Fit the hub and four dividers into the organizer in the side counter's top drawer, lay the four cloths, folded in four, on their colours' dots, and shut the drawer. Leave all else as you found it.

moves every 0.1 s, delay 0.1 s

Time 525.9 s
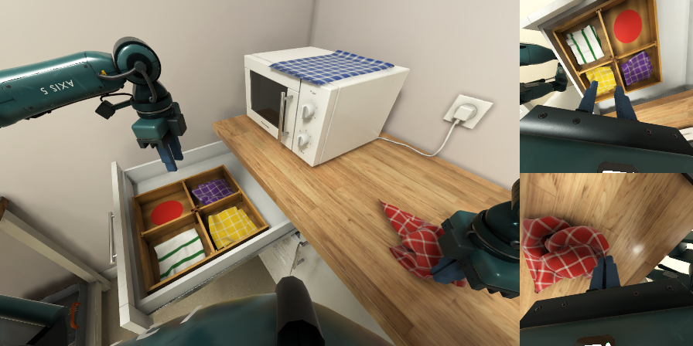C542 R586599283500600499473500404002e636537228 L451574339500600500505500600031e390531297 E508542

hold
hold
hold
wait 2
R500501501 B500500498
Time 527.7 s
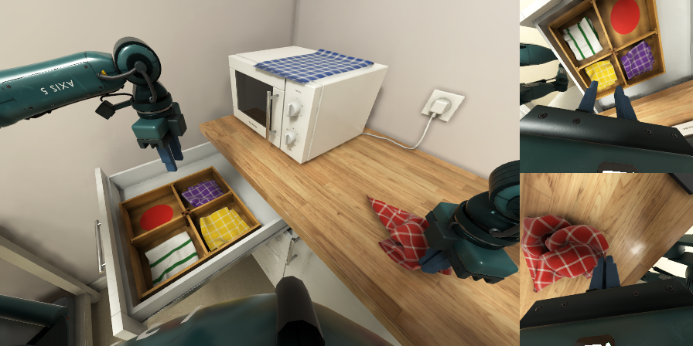C542 R582599290501600499481500402002e635532238 L451574339500600500505500600031e390531296 E508542

R494500513500496500500 B497503483
R494500512500496500500 B497503482
R494500513500496501500 B497503480
R493500514500496501500 B497503480
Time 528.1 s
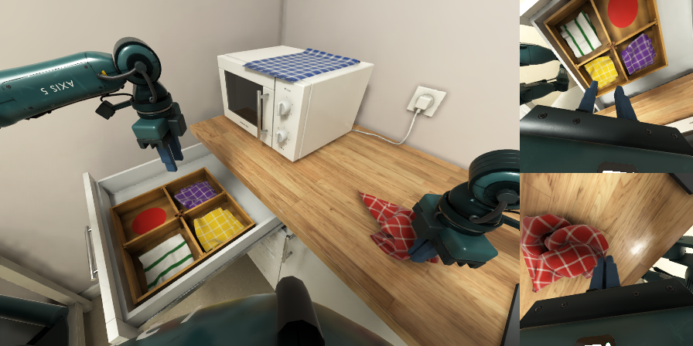C542 R580599295501600499487499401002e633530245 L451574339500600500505500600031e390531296 E508542

R492500515500496500500 B497504479
R492500515500495500500 B497504478
R491500515500495500500 B497504477
R491500515501496500500 B497503477
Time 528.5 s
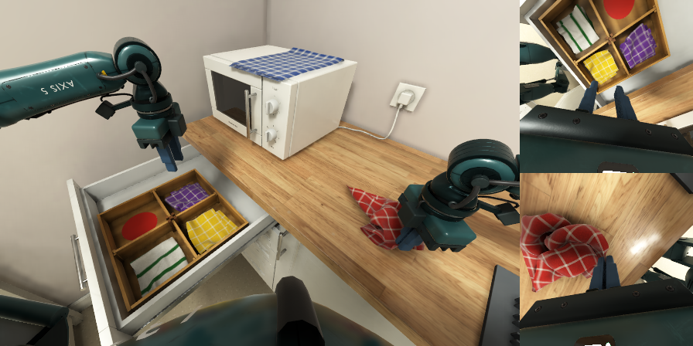C542 R577599301500600499494499400002e631528253 L452574339500600500505500600031e390531296 E508542

R490500516501495500500 B496504476
R490500516500495500500 B496504476
R490500515500495500500e489492518 B496504476
R489500516500495500500e489493518 B497504475
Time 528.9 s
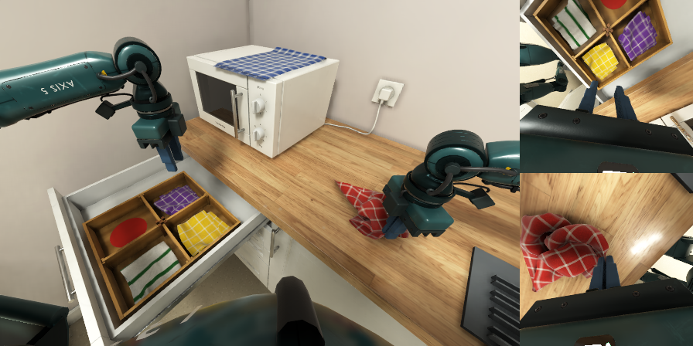C542 R572599309500600499501499400002e626525261 L452574339500600500505500600031e390531297 E508542

R489499516500495500500 B497504474
R488500516500495500500 B496504474
R488500515500495500500 B496504474
R488500514501495500500 B496504475
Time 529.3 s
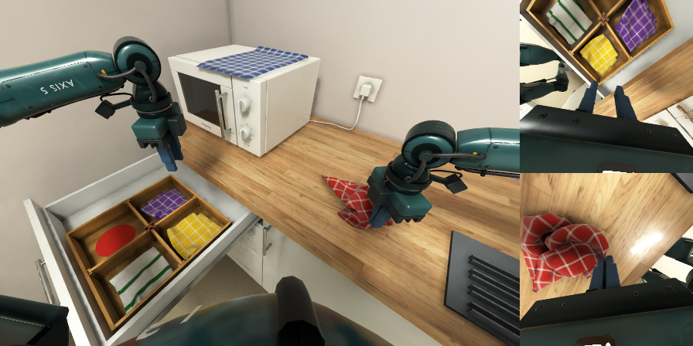C542 R568599315501600499508499400002e622524268 L451574339500600500505500600031e390531296 E508542

R487500515501495501500 B496504475
R487500515500494500500 B496505475
R487500514500494500500 B496505475
R487500514500495500500 B497504475
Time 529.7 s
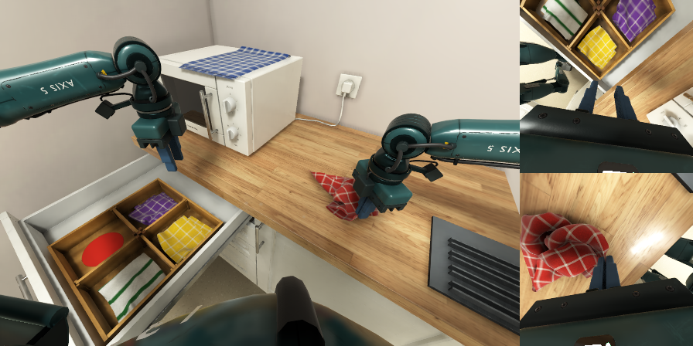C542 R562599322501600500517499401002e616523275 L451574339500600500505500600031e390531297 E508542

R487500514500495500500 B497504475
R487500513500495500500 B496504476
R486500513500495500500 B496504477
R486499512501496500500 B496504477
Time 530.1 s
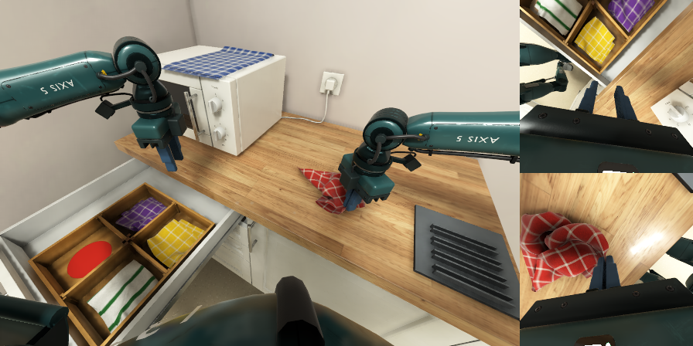C542 R556599328501600499524499403002e611524281 L452574339500600500505500600031e390531297 E508542

R487500512501496501500 B497504477
R488501511500495501500e487499511 B497503477
R488500510500495500500 B497503479
R488500510500496500500 B497503480
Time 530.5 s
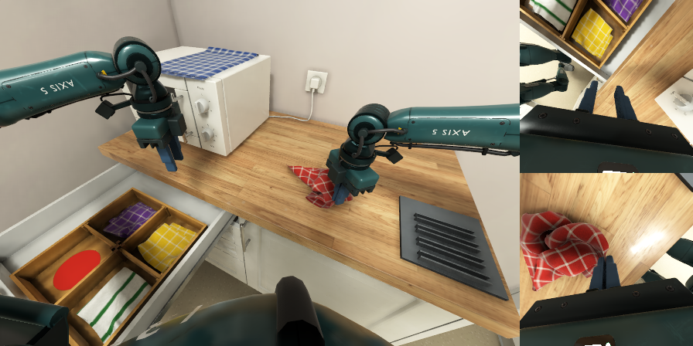C542 R551599332500600500530500405002e605524286 L451574339500600500505500600031e390531297 E508542

R488500509500496500500 B497503480
R488500509500496500500 B497503481
R489500508500496500500 B497503482
R489500507500497500500 B498503483
